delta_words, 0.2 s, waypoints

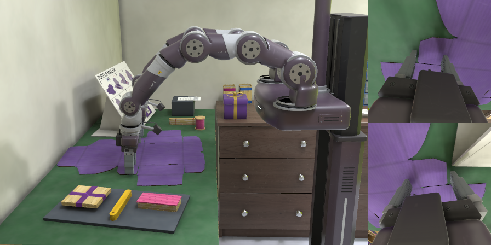R -198 539 1600, -8 99 -8, -1 8 100, 94. L -194 539 1290, -7 99 8, 0 -8 100, 60. Base. Camera 561, -1 29 96, 100 2 0

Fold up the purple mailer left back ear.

R down 5 tipaway 0 L down 4 tipaway 0 B500500500
